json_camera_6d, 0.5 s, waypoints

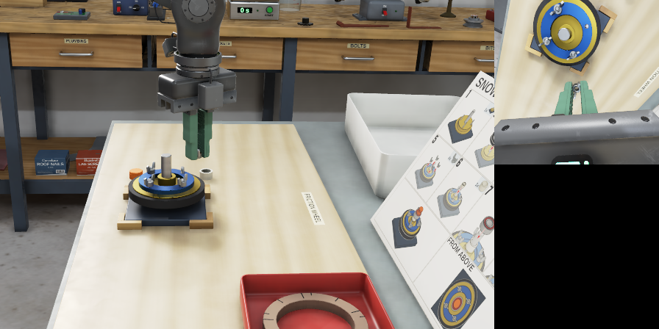R -77 -23 1020, -3 93 37, 80 -20 57, 11. Base. Camera 500, 4 -93 -37
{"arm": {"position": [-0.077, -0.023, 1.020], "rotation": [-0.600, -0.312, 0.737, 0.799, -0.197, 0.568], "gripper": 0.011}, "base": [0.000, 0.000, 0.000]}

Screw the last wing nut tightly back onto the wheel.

{"arm": {"position": [-0.104, -0.041, 1.093], "rotation": [-0.999, -0.045, 0.009, 0.025, -0.374, 0.927], "gripper": 0.000}, "base": [0.000, 0.000, -0.001]}
